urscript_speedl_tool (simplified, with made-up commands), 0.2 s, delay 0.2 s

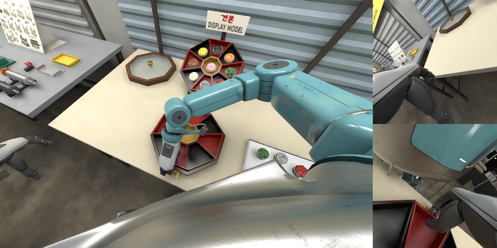R -48 488 134, 4 100 6, -42 7 -91, 16, tips 15 32 124, 21 62 126, 4 63 126. L -482 426 136, 0 100 0, 27 0 -96, 96, tips 15 12 123, 21 -105 124, 4 -105 125. Base. Head -19 57. Camera 529, 0 84 54, 100 0 0

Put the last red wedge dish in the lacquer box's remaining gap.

right: speedl(in_tool([0.001, -0.006, -0.106, 0.00, 0.00, 0.00]), a=5)
right: rq_move(215)
right: set_thumb([0.000, 0.000, 0.000])
right: set_index([0.000, 0.000, 0.000])
right: set_middle([0.002, 0.011, 0.005])
left: speedl(in_tool([0.000, 0.000, 0.000, 0.00, 0.00, 0.00]), a=5)
left: rq_move(0)
left: set_thumb([0.000, 0.000, 0.000])
left: set_index([0.000, 0.000, 0.000])
left: set_middle([0.000, 0.000, 0.000])
set_base([0.000, 0.000, 0.00])
set_head([0.00, 0.00])
